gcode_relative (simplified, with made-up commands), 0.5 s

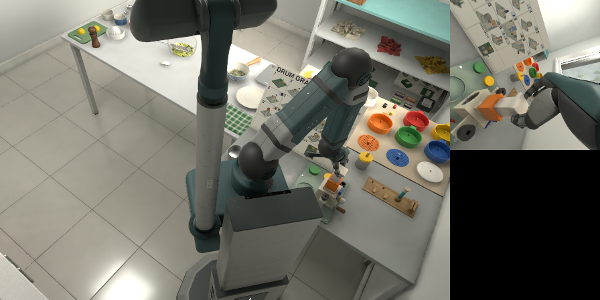R 171 -417 1109, -29 -28 -92, 69 -72 0, 25, tips 16 19 124, 15 73 125, 6 45 63. Base. Camera -472 267 2150, 60 -19 -78, -21 -98 7

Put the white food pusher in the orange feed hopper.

G91 G1 X-0.2 Y0.6 Z-29.9 A0.0 B0.0 C0.0 S9.7
